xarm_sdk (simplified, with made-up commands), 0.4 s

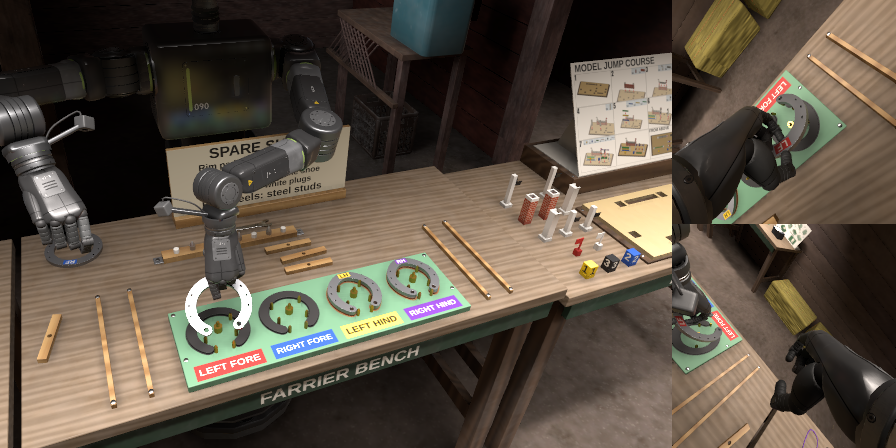R 519 -360 301, 0 0 -100, 94 34 0, 19, tips 17 23 107, 17 71 108, 6 44 74, -10 40 66, -21 39 59. L 486 -123 121, -43 7 -90, -89 15 43, 7, tips 18 -31 107, 18 -63 109, 6 -45 63, -10 -43 56, -22 -42 51. Base. Camera 1362 -300 920, -72 37 -59, 40 91 7
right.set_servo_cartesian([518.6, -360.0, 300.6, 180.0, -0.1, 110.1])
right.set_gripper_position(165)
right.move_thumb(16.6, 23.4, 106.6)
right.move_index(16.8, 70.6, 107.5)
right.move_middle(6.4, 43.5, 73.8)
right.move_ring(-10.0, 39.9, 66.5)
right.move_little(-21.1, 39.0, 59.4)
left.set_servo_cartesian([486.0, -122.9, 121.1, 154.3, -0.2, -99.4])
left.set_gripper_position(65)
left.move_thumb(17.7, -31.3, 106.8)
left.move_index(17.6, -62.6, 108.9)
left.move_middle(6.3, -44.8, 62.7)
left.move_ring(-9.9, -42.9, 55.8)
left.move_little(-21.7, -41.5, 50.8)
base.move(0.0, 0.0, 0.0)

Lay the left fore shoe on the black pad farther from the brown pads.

right.set_servo_cartesian([518.4, -359.6, 300.8, 180.0, 0.0, 110.1])
right.set_gripper_position(164)
right.move_thumb(16.5, 22.7, 107.4)
right.move_index(16.8, 70.7, 107.5)
right.move_middle(6.4, 43.5, 73.0)
right.move_ring(-10.1, 40.3, 66.0)
right.move_little(-21.1, 39.0, 59.1)
left.set_servo_cartesian([490.1, -130.0, 111.2, 155.0, -0.2, -90.2])
left.set_gripper_position(0)
left.move_thumb(20.4, -53.7, 95.3)
left.move_index(24.6, -36.0, 85.4)
left.move_middle(6.3, -44.8, 62.6)
left.move_ring(-10.0, -43.1, 55.7)
left.move_little(-21.3, -41.6, 50.7)
base.move(0.0, -0.1, 0.0)
